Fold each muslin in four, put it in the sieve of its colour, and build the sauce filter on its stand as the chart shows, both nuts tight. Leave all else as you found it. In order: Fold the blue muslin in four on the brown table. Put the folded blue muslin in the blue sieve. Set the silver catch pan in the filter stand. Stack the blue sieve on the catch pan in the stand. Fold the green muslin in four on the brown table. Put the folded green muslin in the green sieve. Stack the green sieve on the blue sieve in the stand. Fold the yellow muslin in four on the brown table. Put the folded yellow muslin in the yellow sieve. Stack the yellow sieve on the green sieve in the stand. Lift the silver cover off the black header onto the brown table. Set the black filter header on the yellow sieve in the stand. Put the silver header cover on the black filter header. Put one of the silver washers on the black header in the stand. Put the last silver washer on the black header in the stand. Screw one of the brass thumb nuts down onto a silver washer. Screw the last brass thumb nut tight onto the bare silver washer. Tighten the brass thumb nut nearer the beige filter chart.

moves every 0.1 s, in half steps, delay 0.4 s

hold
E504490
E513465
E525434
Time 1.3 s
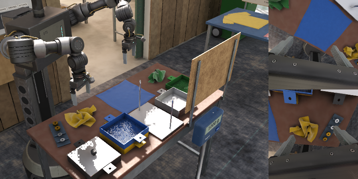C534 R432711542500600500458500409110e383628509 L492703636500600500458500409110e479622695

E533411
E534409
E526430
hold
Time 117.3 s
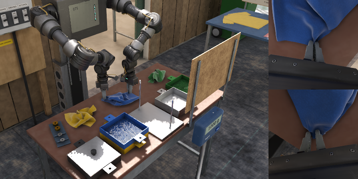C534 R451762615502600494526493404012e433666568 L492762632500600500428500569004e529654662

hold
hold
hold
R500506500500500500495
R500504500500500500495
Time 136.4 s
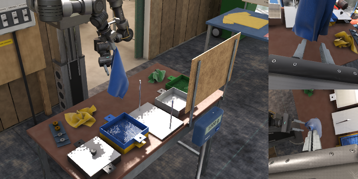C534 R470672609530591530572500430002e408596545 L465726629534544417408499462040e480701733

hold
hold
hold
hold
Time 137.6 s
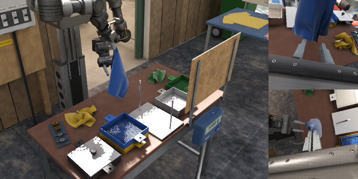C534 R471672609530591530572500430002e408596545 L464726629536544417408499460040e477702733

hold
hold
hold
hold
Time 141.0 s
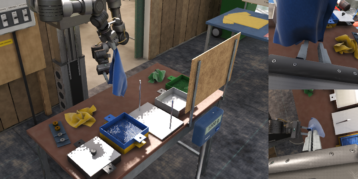C534 R471672609530591530572500430002e408596545 L464732615536542417408500460028e474703724

hold
hold
hold
hold
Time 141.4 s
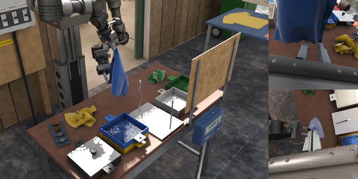C534 R471672609530591530572500430002e408596545 L464732615536542417408500460028e474703724

hold
hold
hold
hold
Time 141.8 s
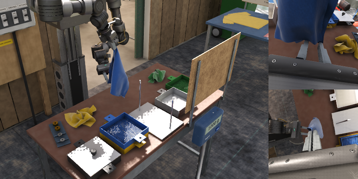C534 R471672609530591530572500430002e408596545 L464732615536542417408500460028e474703724

hold
hold
hold
hold
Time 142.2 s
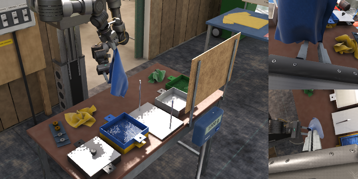C534 R471672609530591530572500430002e408596545 L464732615536542417408500460028e474703724

hold
hold
hold
hold
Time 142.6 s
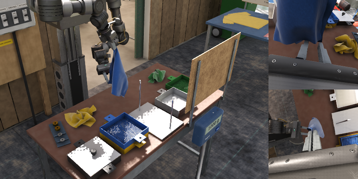C534 R471672609530591530572500430002e408596545 L464732615536542417408500460028e474703724

hold
L499500504497500497500
L496502510492500494504
L491502517485500493500
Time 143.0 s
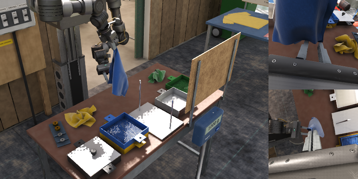C534 R471672609530591530572500430002e408596545 L464732615536542417408500460028e474703724

L490502521480498491507e494500517
L491502523477498491500
L490502524477500491500
L490502524479500490500
L490500524479500490500
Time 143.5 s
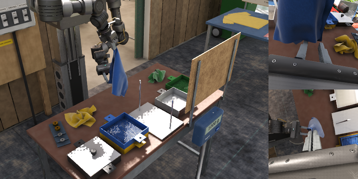C534 R471672609530591530572500430002e408596545 L463732617537537415408501460032e473703726

L491498525479500490500
L491500525480500491500
L493500521482500493500e474502519
L494500514486500494500e476500518
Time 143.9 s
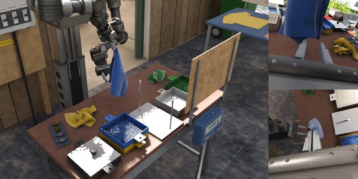C534 R471672609530591530572500430002e408596545 L461733622540522411409500459035e471704729

Le484500513
hold
L500500500
hold
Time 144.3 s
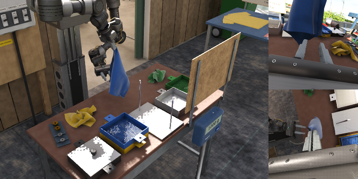C534 R471672609530591530572500430002e408596545 L460732626541507409409501459035e468704732

hold
hold
hold
hold
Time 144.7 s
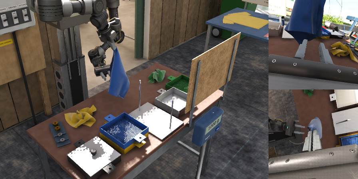C534 R471672609530591530572500430002e408596545 L459732627541503409409500459035e466704733

hold
hold
hold
hold
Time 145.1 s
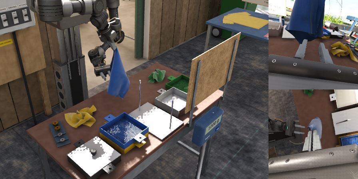C534 R471672609530591530572500430002e408596545 L459732627541504409409500459035e465704733

hold
hold
R500500500500504500500
R497500500500508500500
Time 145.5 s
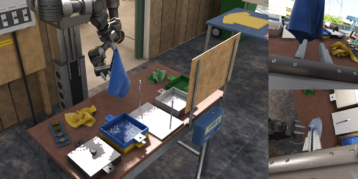C534 R471672609530591530572500430002e408596545 L459732627541504409409500459035e465704733

R496500501500512500500
R494498500500516500500
R494498500500518500500
R494500500500520500500
R494500500500518500500
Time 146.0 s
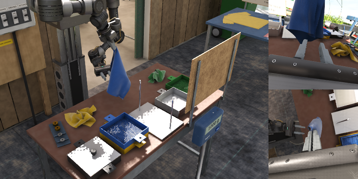C534 R471672609530591529570500428002e408596545 L459732627541504409409500459035e465704733

R494500500500518500500
R496498499500520500500
R494500500500520500500
R494500500500518500500
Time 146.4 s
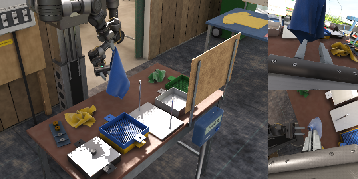C534 R469672609534591526561500421002e408596545 L459732627541504409409500459035e465704733

R494500500500518500500
R494500500500520500500
R494500500500520500500
R493500498500518500500
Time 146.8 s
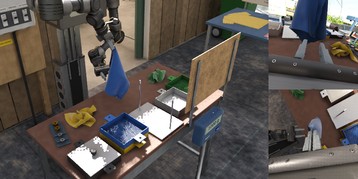C534 R469671608537591521550500413002e409595545 L459732627541504409409500459035e465704733

R493500498500518500500
R493500498500518500500
R494500500500520500500
R494498500499520501500
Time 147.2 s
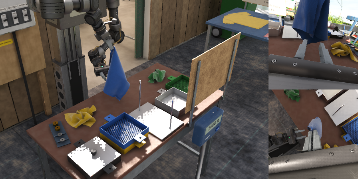C534 R467672608539591516538500408002e411593546 L459732627541504409409500459035e465704733

R494498500499520501500
R494500500500518500500
R494500500500518500500
R493500498500518500500e517478517
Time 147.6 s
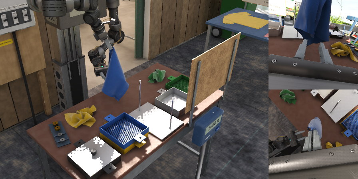C534 R466672608541591511526500403002e413592548 L459732627541504409409500459035e465704733

R493500498500520500500
R494500500500516500500
R494500500500512500500
R497500500
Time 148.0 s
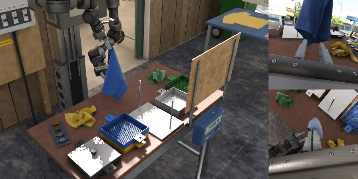C534 R465672608542591506514500401002e416589550 L459732627541504409409500459035e465704733

hold
hold
hold
hold
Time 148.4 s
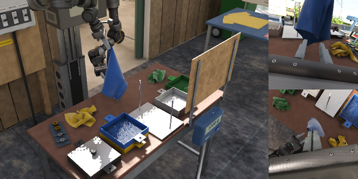C534 R464671608542591501503500400002e419585553 L459732627541504409409500459035e466704733

hold
hold
hold
hold
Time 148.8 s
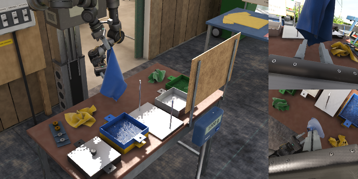C534 R464672608542591501502500400002e419585553 L459732627541504409409500459035e466704733

hold
hold
hold
hold
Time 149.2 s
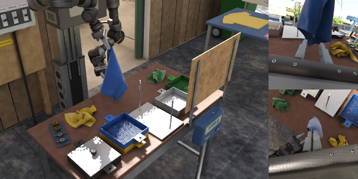C534 R464672608542591501502500400002e419585553 L459732627541504409409500459035e466704733

hold
hold
hold
hold
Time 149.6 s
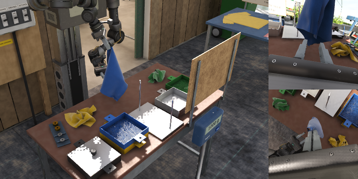C534 R464672608542591501502500400002e419585553 L459732627541504409409500459035e466704733

hold
hold
hold
hold
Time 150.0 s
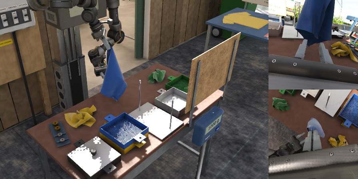C534 R464672608542591501502500400002e419585553 L459732627541504409409500459035e466704733

hold
hold
hold
hold
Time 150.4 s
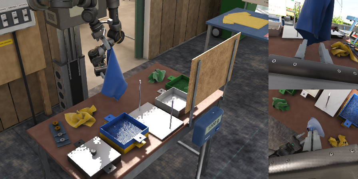C534 R464672608542591501502500400002e419585553 L459732627541504409409500459035e466704733

hold
hold
hold
hold
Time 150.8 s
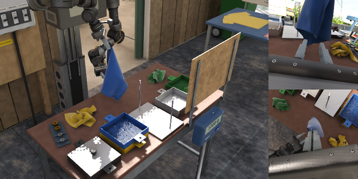C534 R464672608542591501502500400002e419585553 L459732627541504409409500459035e466704733

hold
hold
hold
L499498496500498500500
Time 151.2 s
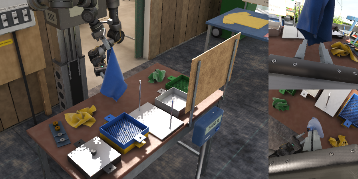C534 R464672608542591501502500400002e419585553 L459732627541504409409500459035e466704733

L499498493500496500497
L497498486497492500500
L497498483497488500500e459502484
L499496482497488500500e455502480
L502498482500488500500
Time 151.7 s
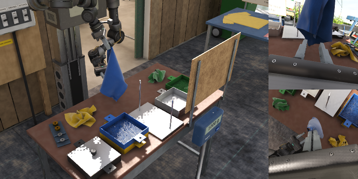C534 R464672608542591501502500400002e419585553 L459732627541504409409500459035e465704733

L504498482500488500500
L506498483500490500500e468500481
L507500485e476500490
L507500485e486500494
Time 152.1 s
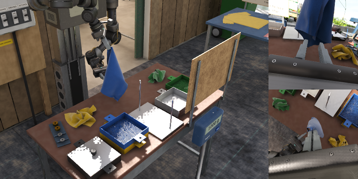C534 R464672608542591501502500400002e419585553 L459732624547502412412500453032e459705730

L509500483
L509500483
L510500482
L512500483
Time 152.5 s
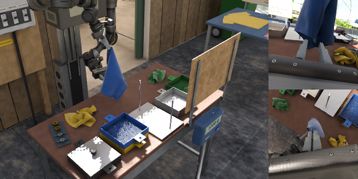C534 R464672608542591501502500400002e419585553 L460732621552502415415500448032e453704726

L512500486
L510500490
hold
hold
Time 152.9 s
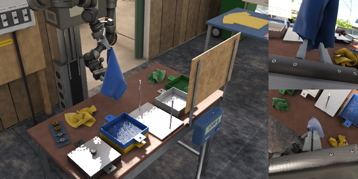C534 R464672608542591501502500400002e419585553 L462732617552502415415500448032e453704724

hold
L500500500500500500469
hold
hold
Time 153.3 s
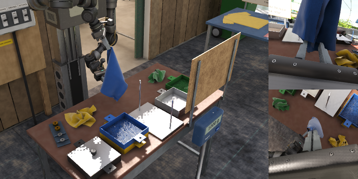C534 R464672608542591501502500400002e419585553 L463732615552502415415500448032e454705723

hold
hold
hold
R499500501499498501500 L504500510503504500500
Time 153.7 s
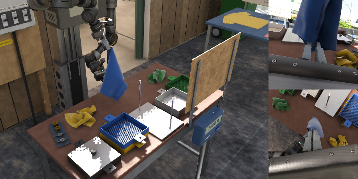C534 R464672608542591501502500400002e419585553 L463732615552502415415500448005e454705723

R497500500500494503500 L510498519507510502500
R497498500500490503500 L515496530513518504500
R499498501499488504500 L519494537515524507500
R496500501499486504500 L521492538517526506500
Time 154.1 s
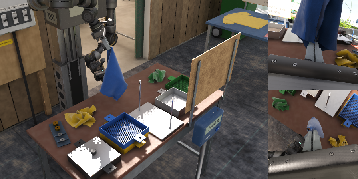C534 R464672608542591501502500400002e419585553 L463732615552502415415500448002e454705723

R496500501500484506500 L521490538517526506500
R494500500500484506500 L519488537518528504500
R493500498500486506500 L519488534520528506500e605464545
R493500498499486504500 L521486533518528507500e604458538
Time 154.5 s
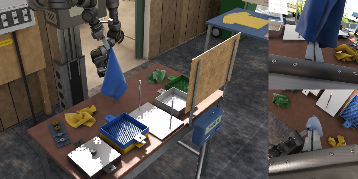C534 R463671608540592503509499400002e418586552 L466731621541512410409501459002e465704732

R494500500500486506500 L519486531518526507500e597454531
R494500500498484507500 L519486529520526503500
R493500501498484507500 L519484529523526500500
R492502500497484506500 L519484526524526499500
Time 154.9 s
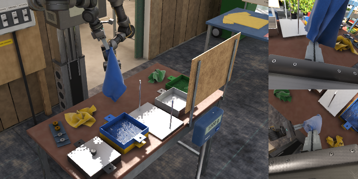C534 R462672608536593507519500402002e415587550 L470729628523525406403502476002e485698743

R490504498496486507500 L521482524524526496500
R490506498494486508500 L522482523526526495500
R490506498496486510500 L524480524526526495500
R489506500497484508500 L525478523527526496500
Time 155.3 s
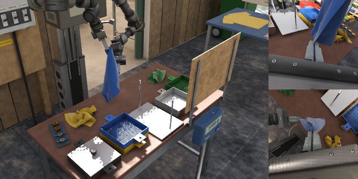C534 R461672608531595509529500404002e414587549 L474726634507538408400502494002e503689749

R487508498497484508500 L522476520527528496500
R487510498496484507500 L522476517528528495500
R487512498494486508500 L521474519528526495500
R489512500494486508500 L521474519527526496500
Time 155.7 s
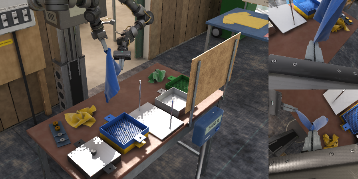C534 R459673608525596509539499408002e415587550 L479722639493553416401505511002e519677750

R487510501497486508500 L521474519526526495500
R487510501497484508500 L518474519527526496500
R489512500497484508500 L515470519528526495500
R489514500494486508500 L514470517530524491500e541424419
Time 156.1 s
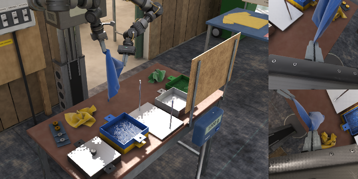C534 R457675607519598509548499412002e416588551 L483717643481568429405505529002e535661744

R490514498494488506500 L514470517528520486500e531426411
R489516500494490506500 L515468516530516482500
R489518500494490506500 L515468516530516482500
R489520500494490506500 L514464514530516479500
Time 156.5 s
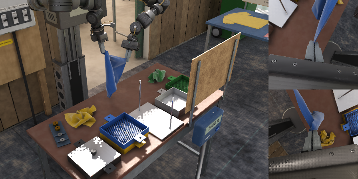C534 R455677608512599509557500418002e418589552 L487711647474580446411502546002e545647734

R489522500494490506500 L515464516530514479500
R489524500496490507500 L515462516529514478500
R489526500494490508500 L515462516529514478500e489410402
R489526500493490507500e522510514 L513460516527514479500e479400404
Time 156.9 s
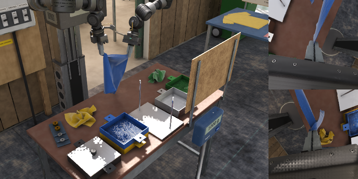C534 R453681608508600506563499422002e421590553 L490705650478591465417502556002e550632717

R489526500493492507500e522510514 L513458516529514481500e472396411
R490522498494494506500e517510512 L510462513523512483500e470414429
R492520497496494504500e513512507 L507474510519510488500e474436450
R493512496 L506486509511506492500
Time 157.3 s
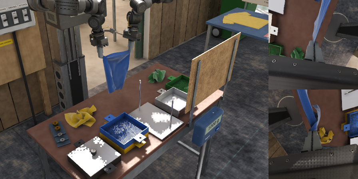C534 R451686608503600503568500427002e425593555 L493697652490598484423502564002e549617698

hold
hold
hold
R493500493
